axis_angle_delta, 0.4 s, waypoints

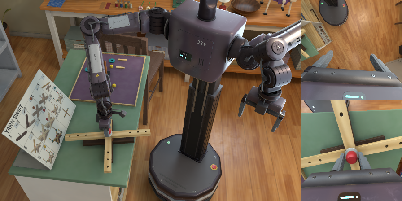R 452 -258 911, 0 0 -100, 86 51 0, 40. L 331 360 1291, 0 0 -100, 0 100 0, 110. Base. Camera 1098 418 2084, -58 -38 -72, -56 83 1

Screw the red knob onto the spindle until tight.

right position: 0.0 0.0 0.0; rotation: 0.01 0.18 -0.98 0.1; gripper: 0.0
left position: 0.0 0.0 0.0
base: 0.0 0.0 0.0
